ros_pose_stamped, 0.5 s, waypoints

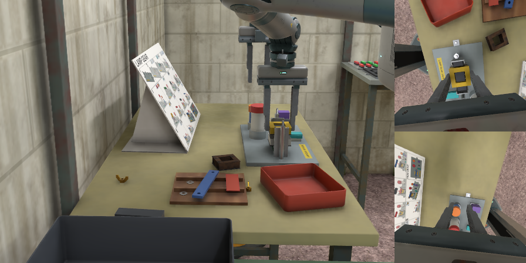R 426 -341 168, 0 0 -100, -100 -1 0, 40. L 385 -77 86, 0 0 -100, 100 0 0, 58. Base. Camera 562 1195 454, 4 -96 -29, -100 -4 0
right_pose: {position: {x: 0.4256, y: -0.3407, z: 0.1682}, orientation: {x: 0.710, y: -0.704, z: -0.001, w: 0.001}}
right_gripper: {position: 0.0398}
left_pose: {position: {x: 0.3850, y: -0.0770, z: 0.0857}, orientation: {x: 0.708, y: 0.707, z: -0.003, w: 0.000}}
left_gripper: {position: 0.0576}
base: {forward: 0.0000, left: 0.0000, turn_left: 0.000}

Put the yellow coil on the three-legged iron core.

right_pose: {position: {x: 0.4261, y: -0.3403, z: 0.1681}, orientation: {x: 0.710, y: -0.704, z: -0.001, w: 0.001}}
left_pose: {position: {x: 0.3850, y: -0.0770, z: 0.0737}, orientation: {x: 0.705, y: 0.709, z: 0.001, w: 0.001}}
left_gripper: {position: 0.0505}
base: {forward: 0.0001, left: 0.0000, turn_left: 0.000}
